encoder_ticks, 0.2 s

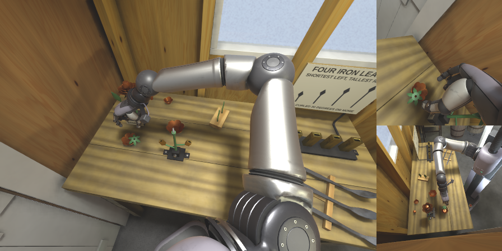R joints 118 43 59 103 -66 -36 -8, 514 -33 1000, 0 4 -100, 55 83 3, 34, tips 13 7 104, 13 71 105, 5 36 62, -9 34 56. Torso joints 779. Base. Head -31 53. Camera 115 -40 1444, 52 -31 -80, -51 -86 0
3387,2536,2714,3215,1295,1634,1954,34,13,7,104,13,71,105,5,36,62,-9,34,56,779,0,0,2048,1700,2647

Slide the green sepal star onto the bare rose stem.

3219,2540,2814,3106,1412,1607,1640,34,13,7,104,13,71,105,5,36,62,-9,34,56,779,0,0,2048,1700,2647
